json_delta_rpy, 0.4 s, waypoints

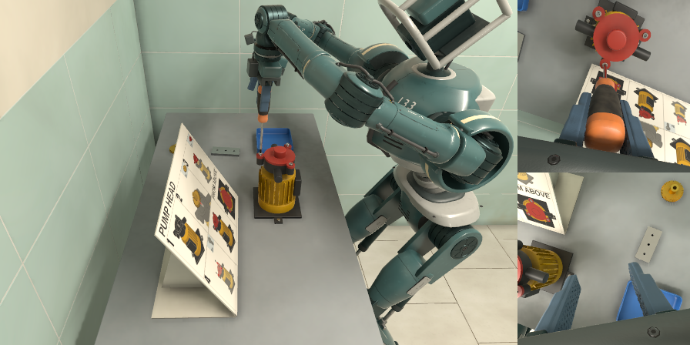R 403 -286 280, 39 15 -91, 35 -94 0, 56. L 433 -84 339, 7 -2 -100, 0 100 -2, 29. Base. Camera 644 824 808, -18 -78 -59, -98 20 3

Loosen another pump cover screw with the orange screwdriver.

{"right": {"position": {"x": 0.8, "y": -0.1, "z": -0.3}, "rotation": {"roll": -0.1, "pitch": 0.1, "yaw": 0.0}}, "left": {"position": {"x": 0.3, "y": 0.0, "z": -7.0}, "rotation": {"roll": 0.3, "pitch": 0.8, "yaw": 44.9}, "grip": 0.00}}
